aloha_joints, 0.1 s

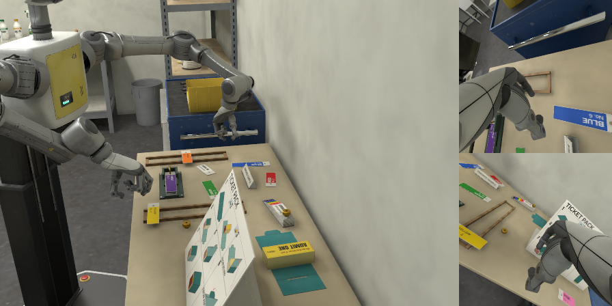R joints 85 96 -127 139 8 -32 87, 474 -328 192, 3 -1 -100, 94 35 2, 28, tips 15 20 122, 17 82 123, 7 47 80, -11 43 71. L joints 68 60 -85 75 -85 85 -10, 605 336 108, 23 -27 -93, 77 -53 34, 28, tips 15 -20 122, 16 -81 124, 7 -47 80, -11 -43 71. Torso joints 844. Base. Camera 1030 -1452 856, -21 89 -40, 98 22 -2
[1.191, 1.046, -1.480, 1.302, -1.486, 1.484, -0.169, 0.27, 0.015, -0.020, 0.122, 0.016, -0.081, 0.124, 0.007, -0.047, 0.080, -0.011, -0.043, 0.071, 1.483, 1.674, -2.221, 2.418, 0.139, -0.556, 1.515, 0.27, 0.015, 0.020, 0.122, 0.017, 0.082, 0.123, 0.007, 0.047, 0.080, -0.011, 0.043, 0.071, 0.844, 0.000, 0.000, 0.000]

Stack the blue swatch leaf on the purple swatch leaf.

[1.254, 0.867, -1.566, 1.067, -1.603, 1.578, -0.446, 0.27, 0.014, -0.020, 0.122, 0.016, -0.081, 0.124, 0.007, -0.047, 0.080, -0.011, -0.044, 0.070, 1.482, 1.675, -2.221, 2.418, 0.138, -0.554, 1.515, 0.27, 0.014, 0.020, 0.122, 0.017, 0.082, 0.123, 0.007, 0.047, 0.080, -0.010, 0.043, 0.071, 0.844, 0.000, 0.000, 0.000]
